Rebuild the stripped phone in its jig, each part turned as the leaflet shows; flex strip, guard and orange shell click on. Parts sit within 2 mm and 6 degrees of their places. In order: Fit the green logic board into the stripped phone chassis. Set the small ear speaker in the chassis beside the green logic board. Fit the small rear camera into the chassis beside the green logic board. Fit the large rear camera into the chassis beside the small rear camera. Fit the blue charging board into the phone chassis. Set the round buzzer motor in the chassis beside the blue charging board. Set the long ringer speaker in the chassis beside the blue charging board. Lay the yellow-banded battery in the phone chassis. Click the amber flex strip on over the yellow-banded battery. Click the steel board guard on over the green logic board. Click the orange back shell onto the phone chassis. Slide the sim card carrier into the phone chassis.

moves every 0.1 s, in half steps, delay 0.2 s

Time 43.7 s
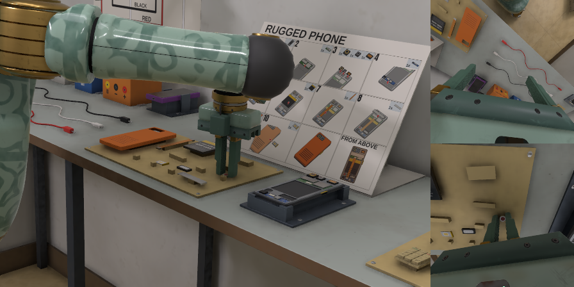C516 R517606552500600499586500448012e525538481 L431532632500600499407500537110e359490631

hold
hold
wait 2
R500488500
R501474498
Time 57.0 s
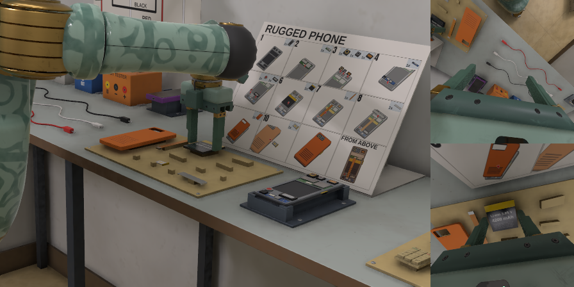C516 R505604589500600499571500430064e514540518 L431532632500600499407500537110e359490631

R499500497500500500492
hold
R501500498500500500495
hold
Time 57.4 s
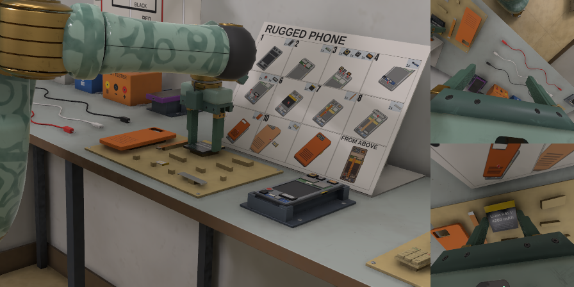C516 R505604589500600499571500430059e514540518 L431532632500600499407500537110e359490631

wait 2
R498488499
R501476498
R505460489
R513452473
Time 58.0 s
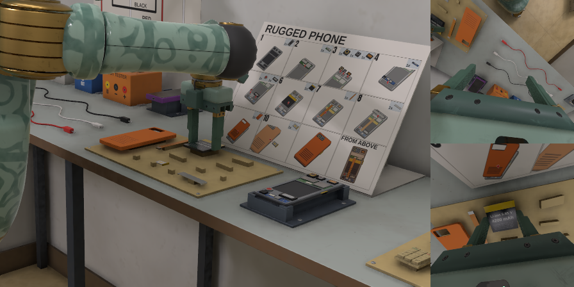C516 R506601589500600499571500430059e515538518 L431532632500600499407500537110e359490631

R530456445
R547468418
R557484400498502499500
R561494391
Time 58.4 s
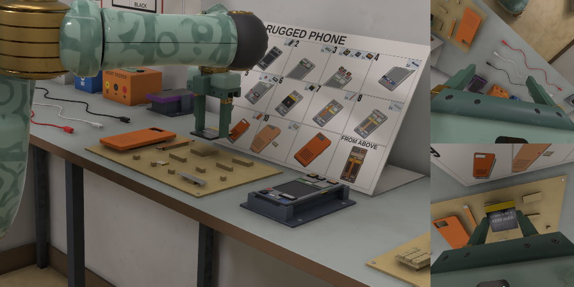C516 R512593579500600500571500430059e520533507 L431532632500600499407500537110e359490631

R562498389
R561500391499500502500
R562500389
R562500387
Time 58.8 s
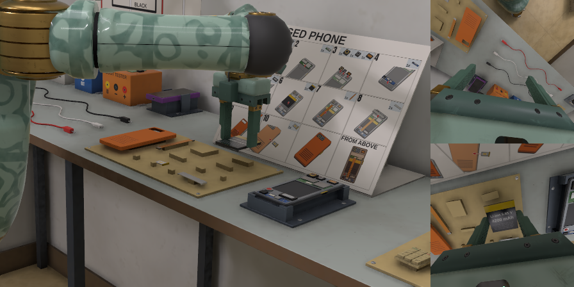C516 R525592556500600499571499429059e525532484 L431532632500600499407500537110e359490631

R562500389498502499500
R560500393
R553506405
R544512421
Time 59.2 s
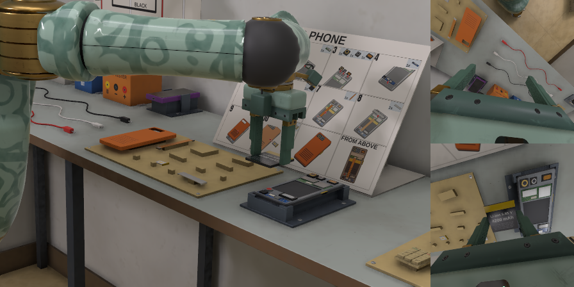C516 R539592532500600499570499429059e524531462 L431532632500600499407500537110e359490631

R529520447
R517522470500502500500
R507514488
hold
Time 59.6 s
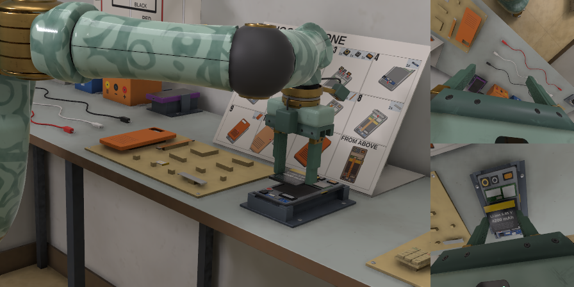C516 R546596520500600499570499428059e521532453 L431532631500600499407500537110e359490631

hold
hold
R500504500
R498508499
R498510499
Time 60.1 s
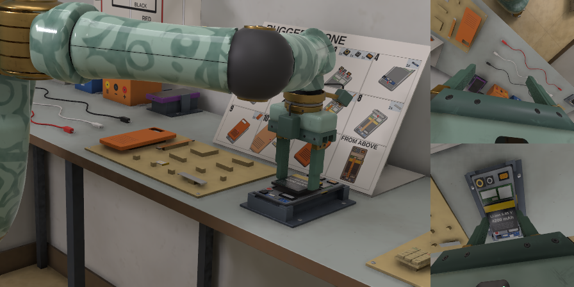C516 R546597519500600499570499428059e521533453 L431532632500600499407500537110e359490631

R498508499
hold
hold
R500500500
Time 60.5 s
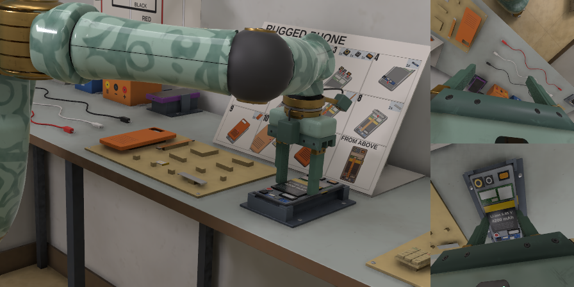C516 R546599519500600499570499428059e521533453 L431532632500600499407500537110e359490631

hold
hold
hold
R501500498500500500510
R501500498500500500504
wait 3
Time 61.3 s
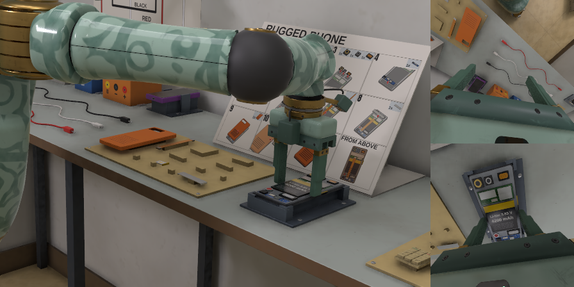C516 R546599519500600498570499428063e521533453 L431532632500600499407500537110e359490631

hold
R498492499
R497482501500498500500
R489474517500488500500
R474472537500476500500
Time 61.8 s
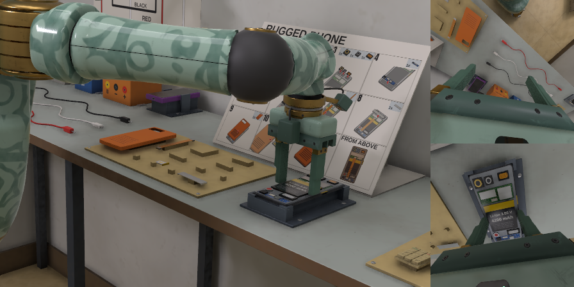C516 R546598519500600498570499428063e521533453 L431532632500600499407500537110e359490631

R454478563500464500500
R440488581500454500540
R431494592500448500540
R428498598500446500529
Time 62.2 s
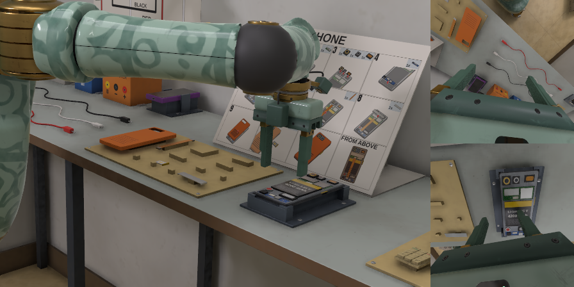C516 R537593532500600498586499449081e524531462 L431532631500600499407500537110e359490631

R426498599500446500500e508490594
R425498601502446501500
R426500599502448501500
R426500599502448501500
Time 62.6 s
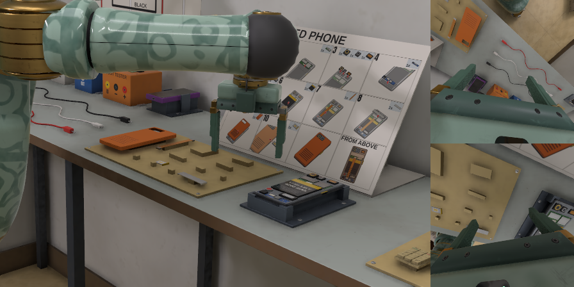C516 R522593553500600498599500487110e526530482 L431532632500600499407500537110e359490631

R427498602500446500500
R427498602500446500500
R425500601502448501500
R428504598502448501500
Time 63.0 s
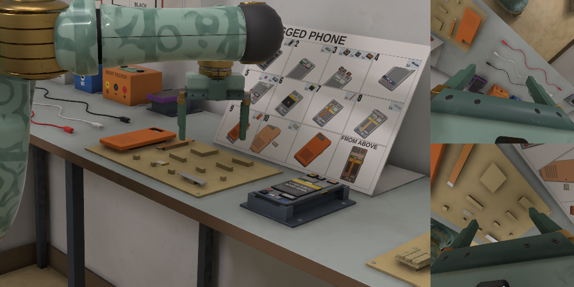C516 R505593575500600498596501526110e521529506 L431532632500600499407500537110e359490631

R438516585502448501500
R452528567503450499500
R470534541503458499500
R485532520502470501500
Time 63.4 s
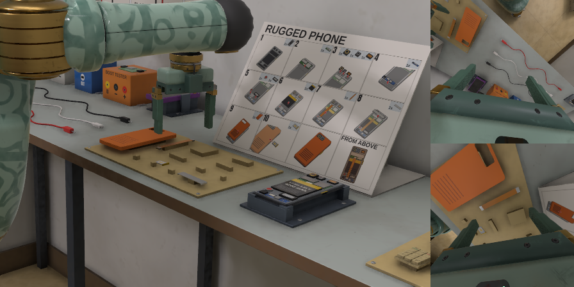C516 R492597593500600498579501561110e510530525 L431532632500600499407500537110e359490631

R498520506502484501500
R500506500
hold
hold
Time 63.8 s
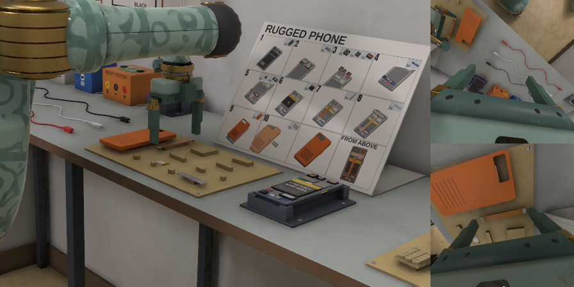C516 R490601596500600498569501572110e508532528 L431532632500600499407500537110e359490631

R500506500
R499514502
R500514500
R500510500
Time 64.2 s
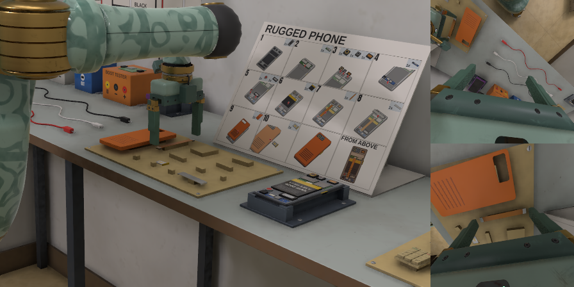C516 R490603596500600499570501572110e508533528 L431532632500600499407500537110e359490631

hold
hold
hold
R499500497502498501492
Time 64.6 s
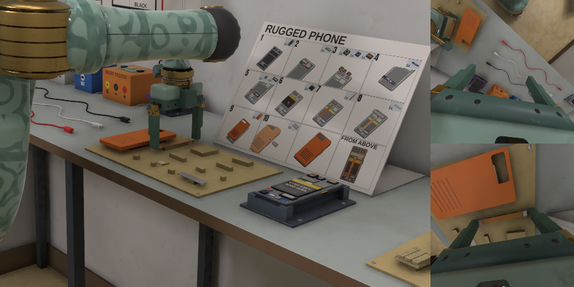C516 R490604596500600499570501572110e508534528 L431532632500600499407500537110e359490631

hold
R500498500500500500500
R500498500
R498498499500500500497
hold
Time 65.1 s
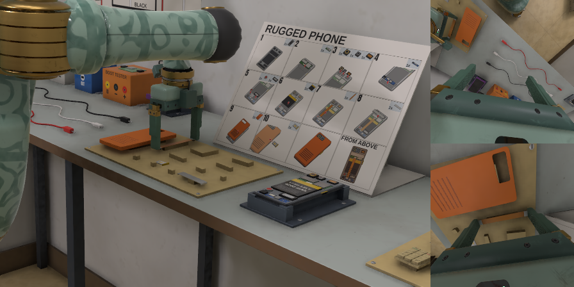C516 R490604596500600499569501572105e508534528 L431532632500600499407500537110e359490631

R500498500500500500497
R500500500500500500497
hold
hold
